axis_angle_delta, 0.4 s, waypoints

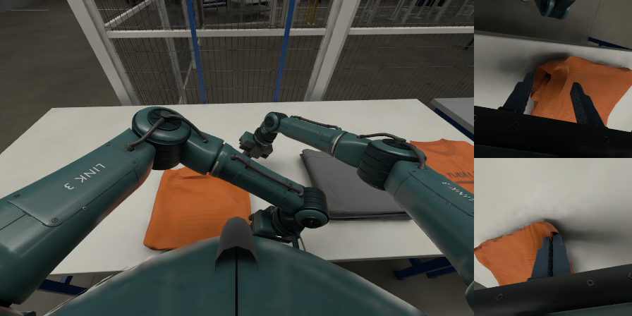R 570 -20 830, 0 49 -87, 0 -87 -49, 3. L 274 -41 851, 0 48 -88, 0 88 48, 53. Base. Head 0 48. Camera 108 0 1360, 67 0 -74, 0 -100 0

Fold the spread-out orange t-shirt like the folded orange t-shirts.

right gripper: 0.0
left position: 0.1 0.0 -1.5
base: 0.0 0.0 0.0
head: -0.1 0.0
